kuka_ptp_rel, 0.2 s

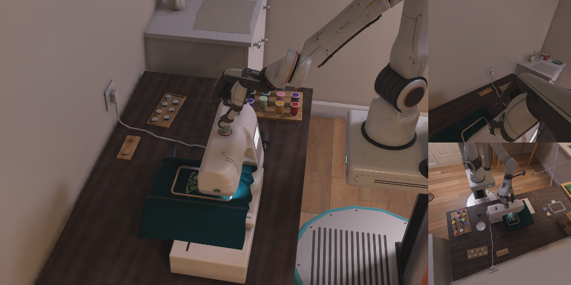R joints -35 -4 126 135 -57 -24, 576 176 1066, 45 23 -87, 53 -85 5, 29, tips 21 31 177, 21 102 178, 9 61 105, -14 57 93, -31 57 82. Torso joints 513. Base. Camera 372 1436 2060, 13 -75 -65, -99 -16 0

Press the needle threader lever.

PTP_REL {A1 -3.89, A2 4.98, A3 -4.78, A4 -1.46, A5 -4.97, A6 4.89}
GRIP(28.9)
